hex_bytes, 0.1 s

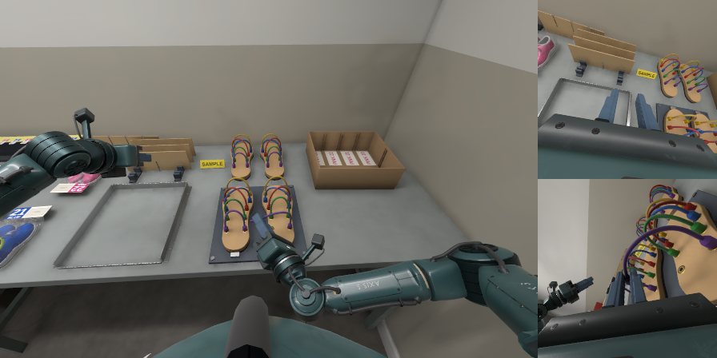R -23 427 330, -46 1 89, 52 82 26, 11. L -344 324 455, 2 60 80, 100 -5 2, 31. Base. Camera 541, 0 66 75, 100 0 0

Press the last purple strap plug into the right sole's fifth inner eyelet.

7D28497CF71C758648FFF800800800800800800B8F800800800
